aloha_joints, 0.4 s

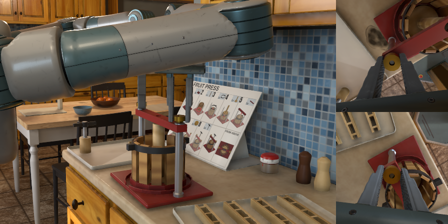R joints 102 28 -87 108 -78 94 -148, 544 -83 238, 0 0 -100, -75 66 0, 33. L joints 103 38 -89 109 102 -95 -134, 561 167 239, 0 0 -100, -44 -90 0, 31. Torso joints 779. Base. Camera -26 -955 443, 51 84 -18, 85 -52 1
[1.796, 0.656, -1.558, 1.899, 1.785, -1.655, -2.342, 0.24, 1.776, 0.484, -1.523, 1.891, -1.357, 1.648, -2.577, 0.26, 0.779, 0.000, 0.000, 0.000]

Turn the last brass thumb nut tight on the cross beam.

[1.839, 0.655, -1.617, 1.896, 1.807, -1.614, -2.005, 0.34, 1.841, 0.484, -1.609, 1.888, -1.319, 1.580, -1.652, 0.18, 0.779, 0.000, 0.000, 0.000]
